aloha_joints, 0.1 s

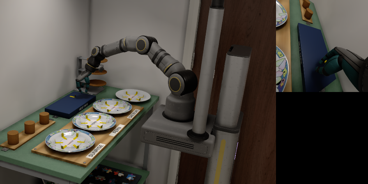R joints 27 57 13 59 17 51 -68, 609 -124 63, -13 -9 -99, 78 61 -15, 5, tips 12 27 104, 13 52 105, 6 37 63. Torso joints 540. Base. Camera -234 1490 731, 30 -89 -34, -94 -34 8
[0.472, 0.990, 0.227, 1.035, 0.302, 0.897, -1.191, 0.06, 0.012, 0.027, 0.104, 0.013, 0.052, 0.105, 0.006, 0.037, 0.063, 0.540, 0.000, 0.000, 0.000]

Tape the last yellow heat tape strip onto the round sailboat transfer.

[0.272, 0.996, 0.000, 1.008, 0.301, 0.695, -0.590, 0.05, 0.012, 0.027, 0.104, 0.013, 0.051, 0.105, 0.006, 0.037, 0.063, 0.540, 0.000, 0.000, 0.000]
